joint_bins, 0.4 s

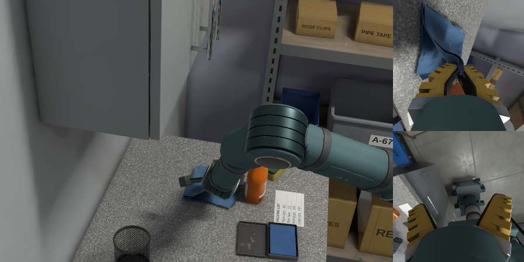R joints -43 37 -9 104 -14 52 44, 459 75 248, 0 0 -100, 0 -100 0, 87. L joints 129 44 54 116 75 21 -66, 231 640 85, 79 20 -59, 56 17 81, 1. Torso joints 186. Camera -905 384 1058, 78 22 -59, 31 -95 5

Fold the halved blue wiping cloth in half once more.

128 128 128 128 128 129 128 254 129 127 128 131 139 126 120 4 127
